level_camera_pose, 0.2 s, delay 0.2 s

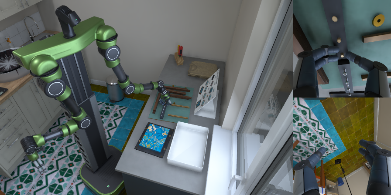R -744 1246 709, 17 94 -30, 75 -32 -58, 84, tips 0 -51 146, 12 50 147, -12 50 147. L 130 1424 1452, 0 100 0, 86 0 -50, 14, tips 0 16 129, 12 -14 131, -12 -15 131. Base. Camera 1443, -2 67 74, 100 3 0
R314812427517594470575468442084t500500500i500500500m500500500 L532856613500600500586500450014t500500500i500500500m500500500 B500500500

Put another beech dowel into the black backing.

L533856613501600500586499450004t500495500i500506499m500505500
